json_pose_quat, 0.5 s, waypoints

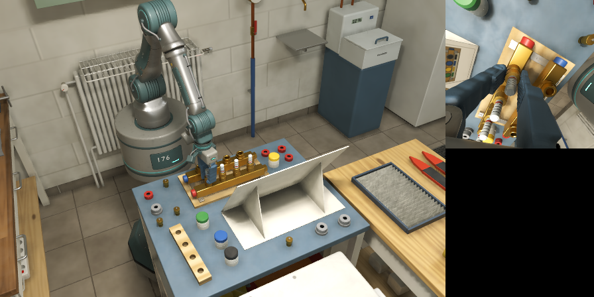R 460 66 953, -1 -1 -100, -98 -18 1, 26. Base. Camera 1512 -313 1973, -72 31 -63, 43 90 -5
{"arm": {"position": [0.460, 0.066, 0.953], "rotation": [0.005, 0.767, -0.642, -0.001], "gripper": 0.026}, "base": [0.000, 0.000, 0.000]}

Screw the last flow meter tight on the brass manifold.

{"arm": {"position": [0.460, 0.073, 0.953], "rotation": [0.001, 0.604, -0.797, 0.001], "gripper": 0.015}}
